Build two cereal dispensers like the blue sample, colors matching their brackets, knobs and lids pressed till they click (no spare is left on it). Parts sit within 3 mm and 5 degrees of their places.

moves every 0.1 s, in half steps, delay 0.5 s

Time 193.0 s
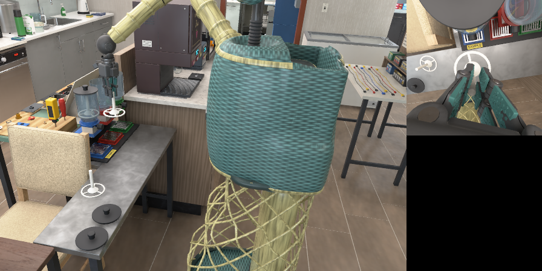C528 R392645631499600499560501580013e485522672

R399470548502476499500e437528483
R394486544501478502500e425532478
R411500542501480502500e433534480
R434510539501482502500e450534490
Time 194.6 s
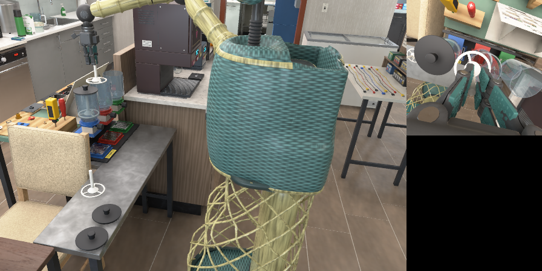C528 R360620668500600500519500598013e477535677

R505504522494500501500
R502506508
R502510499
R502512499
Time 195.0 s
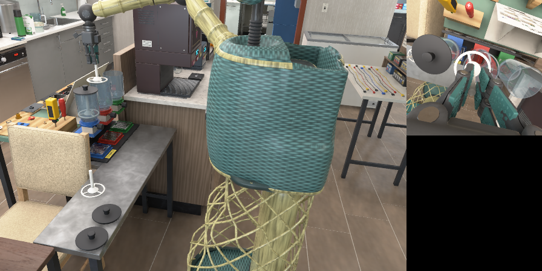C528 R361620672499600496519504598013e479537681

R503510505
R503506510
R502508504
R499514494504500500500
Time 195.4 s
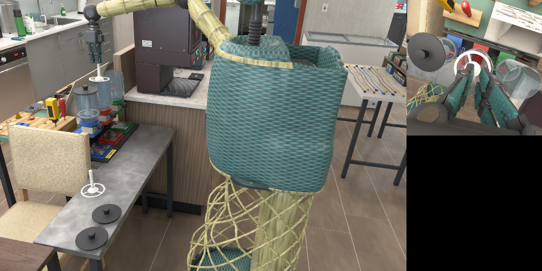C528 R362621678498600491519509598013e481541685

R498518483512500498500
R497518477519500497500
R498510483514500497500
R501502493506500499500
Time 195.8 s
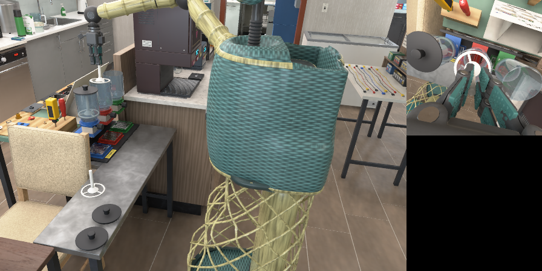C528 R362623680498600491519509598013e481541685

hold
hold
R499524498
R500548496e490522507
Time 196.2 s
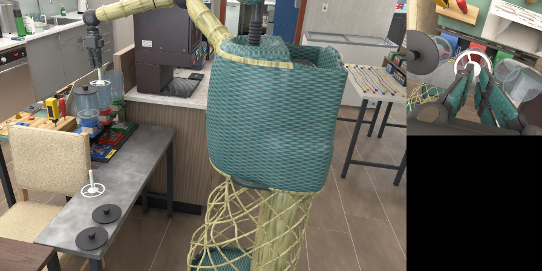C528 R362627678499600496519504598013e479539682

R501564497e487528509
R500568500e486528507
R502572499e485528506
R503570496e485526506
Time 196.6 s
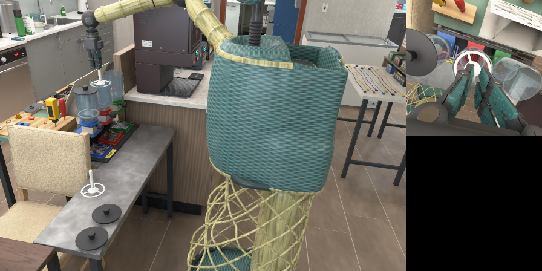C528 R362628677500600501519499598013e478538681

R503558496e487522505
R501544497
R502524499
R502508499
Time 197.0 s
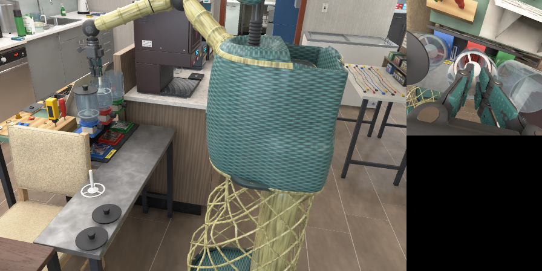C528 R362640677500600501519499598013e475543682

hold
hold
hold
R499500498
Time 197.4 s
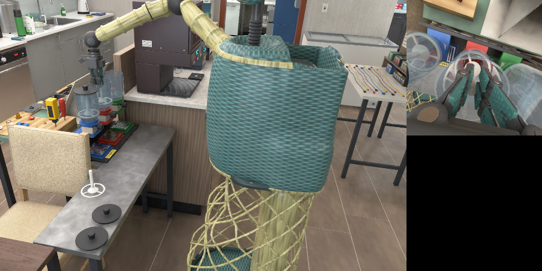C528 R362653676500600501519499598013e472548683

R498502501
hold
R499500498500500500513
R501498497
hold
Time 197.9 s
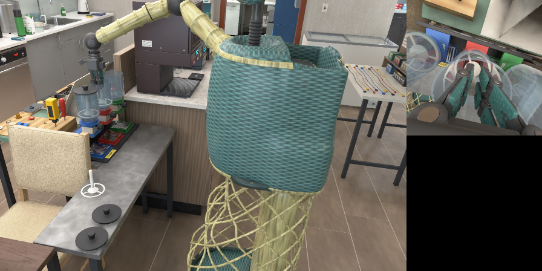C528 R362655677500600501519499598013e472549683

hold
hold
hold
R500478500
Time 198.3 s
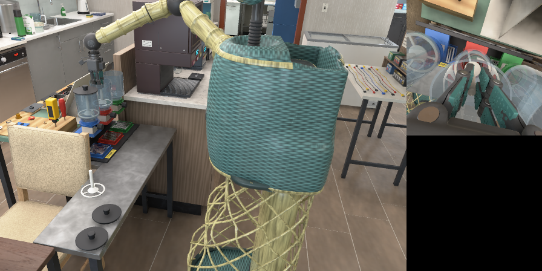C528 R362655677500600501519499598017e472549683

R499456498
R501438497
R503432494500498500506e518476500
R508440480e520476499
R516454462500496500513e519474497
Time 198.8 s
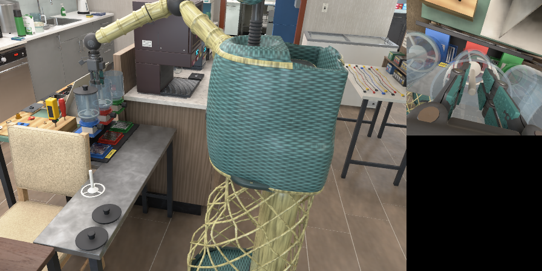C528 R362655677500600501519499598026e472549683

R528470436500494500500e519468493
R537480411499494498511e518466491
R546492393499494498500e513466486
R547502386500492500505e510468484
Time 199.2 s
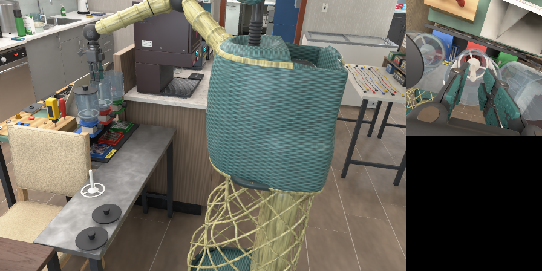C528 R362642676500600501518499598032e475544682

R546508384500492500500e502470478
R544514385499492498500e495474473
R539520385499492498500e486478469
R534528383497490499500e474484464
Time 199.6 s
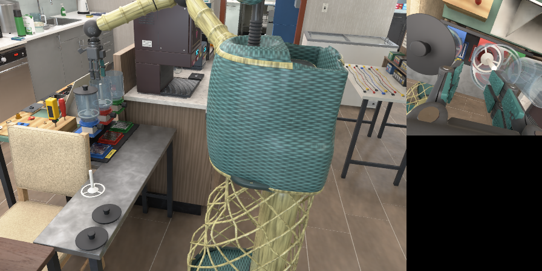C528 R368636661500600501515499599052e479538681

R526540385497490499500e461490459
R517552390499492498500e448498453
R507560393499492498500e438506446
R502568395497492499500e434514442
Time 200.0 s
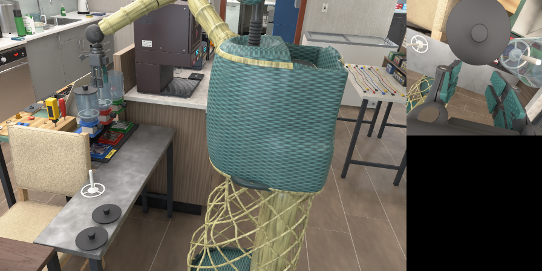C528 R377638640500600501510499600056e480531676

R498572397498492501500e432520438
R496576401498492501500e428528436
R492576403498490501500e429532433
R490578402498492501500e429536429
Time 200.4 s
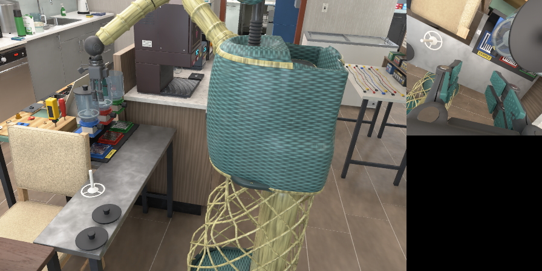C528 R383648613500600501502499600056e472528667

R490580404498492501500
R490580404498492501500
R490580406498492501500e437550422
R489582409498492501500e441556425
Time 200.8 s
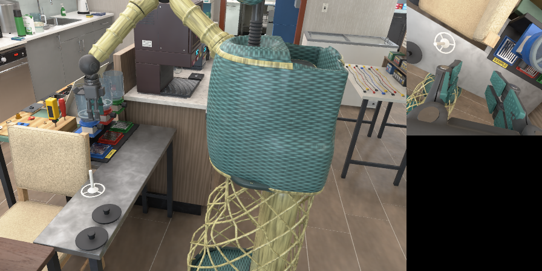C528 R382663591501600501496499600056e457531653

R490586420498494501500e445560429
R492584432498494501500e453560436
R495574455498494501500e465554455
R498560479e477540474
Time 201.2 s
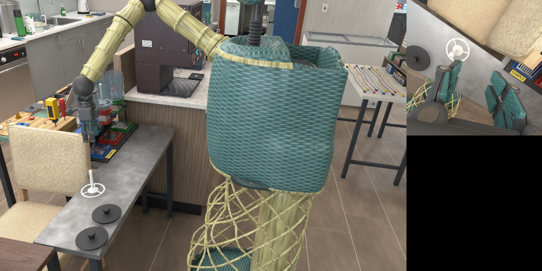C528 R381678573501600501491499600056e442539636

R499536494
hold
hold
hold
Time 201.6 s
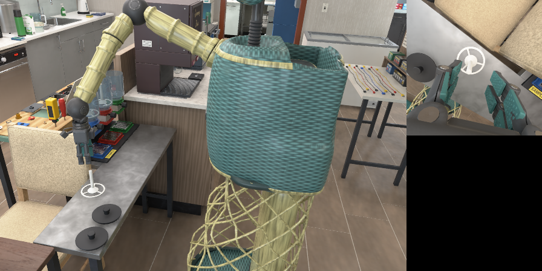C528 R378698555501600500485500599056e430552621

R500520500500500500472
R500540500
R500550500
R498542501e489528492
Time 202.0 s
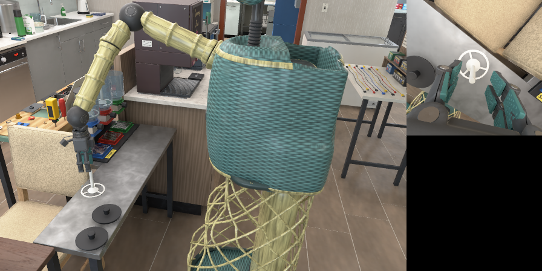C528 R378704553501600500484500599056e427558617

R500524500e495516498
Re498506501
hold
R502500499500500500492
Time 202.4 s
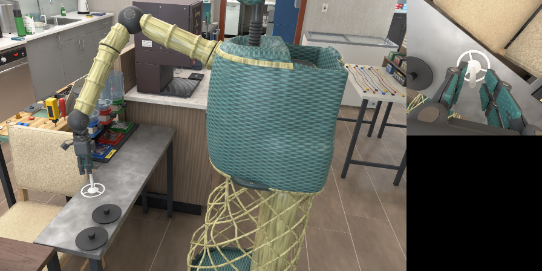C528 R378710553501600500484500599028e426560616

hold
hold
hold
R499498498501500502480
